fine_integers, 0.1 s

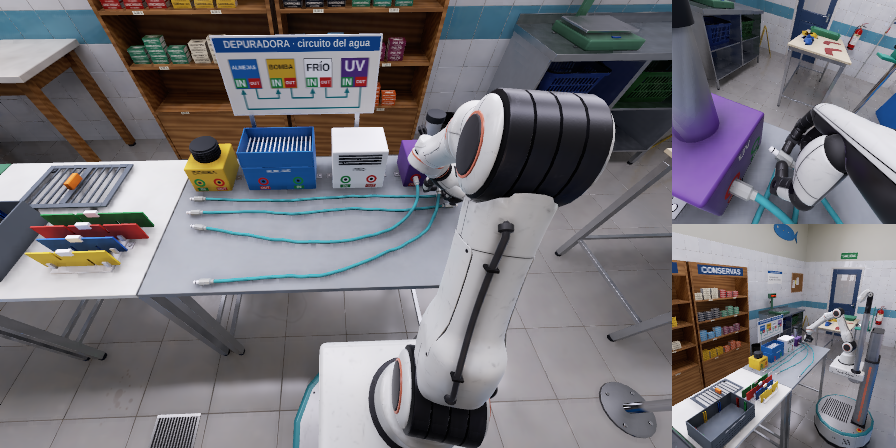R 655 -215 37, 36 5 -93, 0 -100 -5, 4, tips 26 48 154, 26 82 156, 9 64 89, -14 60 80, -31 60 73. Base. Head -2 52. Camera 17 153 688, 61 -2 -79, -3 -100 0
65495,-21532,3708,-30415,150,-5628,419,2566,4785,15397,2613,8235,15604,933,6432,8903,-1410,6022,7990,-3136,5981,7259,0,0,0,-349,9067

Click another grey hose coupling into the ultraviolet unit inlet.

66129,-21640,3621,-30343,-123,-5863,0,2547,5650,14966,2752,7381,15169,936,6434,8894,-1428,6057,7979,-3085,5979,7247,-1,2,0,-332,9081
